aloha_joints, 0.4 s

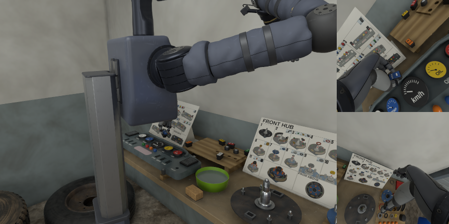R joints 110 47 -74 115 80 -98 66, 491 -166 1438, 0 0 -100, 100 0 0, 96, tips 15 -12 123, 21 106 124, 4 106 125, -13 107 122, -28 104 102. L joints -27 99 -37 111 -13 -20 112, 318 484 982, -9 3 -100, -99 -6 9, 10, tips 15 -29 124, 15 -63 125, 7 -45 63, -10 -43 56, -22 -42 51. Torso joints 932. Base. Camera -215 -794 1492, 39 88 -27, 91 -41 -3
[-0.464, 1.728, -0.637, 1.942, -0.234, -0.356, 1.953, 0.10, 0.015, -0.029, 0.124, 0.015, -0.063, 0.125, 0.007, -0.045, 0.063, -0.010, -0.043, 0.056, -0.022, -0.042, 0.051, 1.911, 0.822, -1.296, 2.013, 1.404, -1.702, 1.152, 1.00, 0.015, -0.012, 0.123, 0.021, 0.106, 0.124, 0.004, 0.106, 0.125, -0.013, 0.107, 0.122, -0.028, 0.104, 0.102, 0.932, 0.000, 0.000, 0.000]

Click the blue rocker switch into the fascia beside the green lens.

[-0.260, 1.741, -0.859, 1.875, -0.509, -0.142, 2.098, 0.00, 0.017, -0.044, 0.120, 0.018, -0.049, 0.121, 0.007, -0.045, 0.063, -0.010, -0.042, 0.056, -0.021, -0.041, 0.052, 1.911, 0.823, -1.296, 2.011, 1.404, -1.701, 1.150, 1.00, 0.015, -0.012, 0.123, 0.021, 0.106, 0.124, 0.004, 0.106, 0.125, -0.013, 0.107, 0.122, -0.028, 0.104, 0.102, 0.932, 0.000, 0.000, 0.000]
